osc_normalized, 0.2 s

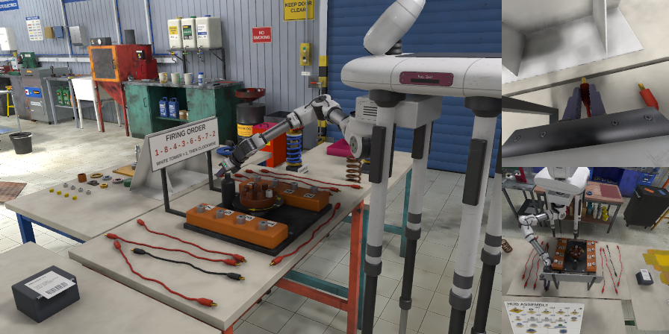R 925 91 48, 74 12 -66, 15 -99 -1, 16. Base. Camera -422 1271 662, 66 -68 -31, -72 -69 -4

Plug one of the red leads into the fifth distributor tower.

[-0.187, -0.108, 0.167, -0.012, 0.210, 0.022, 0.99, 0.000, 0.000, 0.000]
